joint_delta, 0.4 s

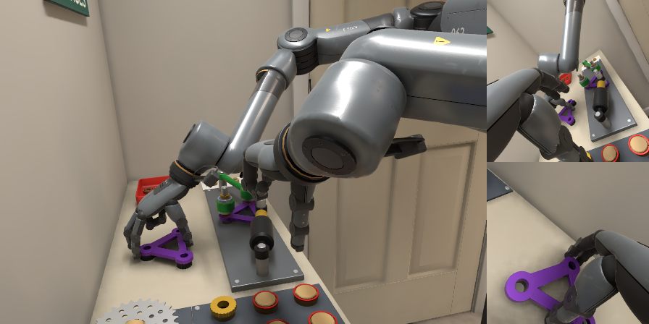R joints 80 37 -105 76 50 -38 79, 708 -66 22, 0 0 -100, 99 13 0, 84, tips 16 -4 124, 28 97 125, 6 96 125, -13 40 60. L joints 31 75 -29 118 117 -49 -43, 517 149 183, 8 -32 -94, -25 91 -33, 96, tips 17 13 122, 29 -106 123, 6 -108 124, -13 -40 67. Torso joints 664. Base. Camera 602 582 395, -10 -95 -31, -99 12 -5

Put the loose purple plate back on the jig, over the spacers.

R511507497511506498501485t501520502i499490501m500489500r500501497 Lt500500500i500501500m500500500r500500500 B500500500
